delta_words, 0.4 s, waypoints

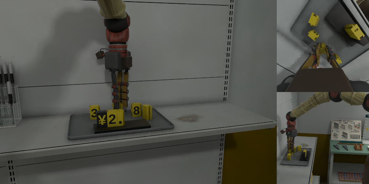R -70 197 764, -1 100 2, -49 1 -87, 20. Base. Camera 255, 0 21 98, 100 1 0

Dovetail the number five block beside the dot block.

R right 26 up 60 near 65 ccw 26 close 3 B500500500
